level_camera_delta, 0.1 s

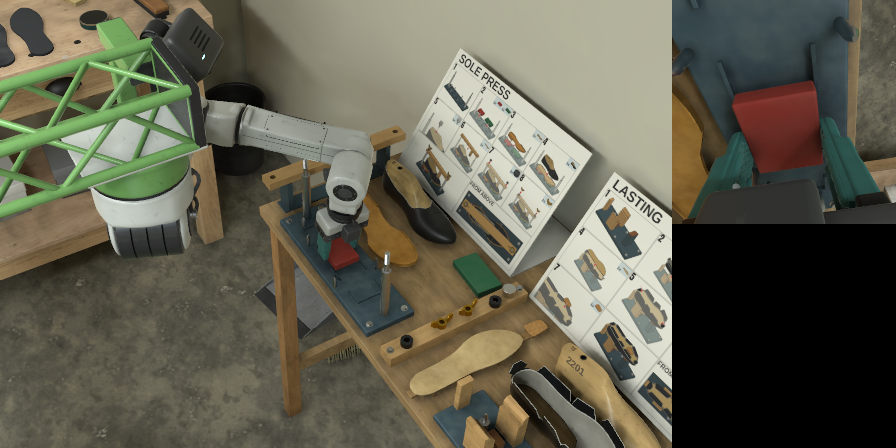R -1 1258 1230, -10 98 18, -87 1 -50, 55. Base. Camera 1302, 0 70 72, 100 0 0

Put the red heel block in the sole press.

R500501500500500500511 B500500500
